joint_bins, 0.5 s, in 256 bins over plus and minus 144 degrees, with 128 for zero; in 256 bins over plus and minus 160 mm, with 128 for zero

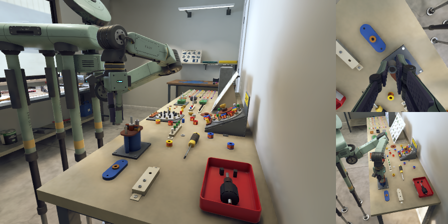R joints 9 112 71 112 63 98 22, 361 -388 153, 0 -1 -100, -52 85 -1, 14. Torso joints 617. Base. Camera 509 -975 331, 3 96 -26, 100 -3 1

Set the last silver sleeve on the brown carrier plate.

123 127 128 132 129 127 125 22 128 128 128 128
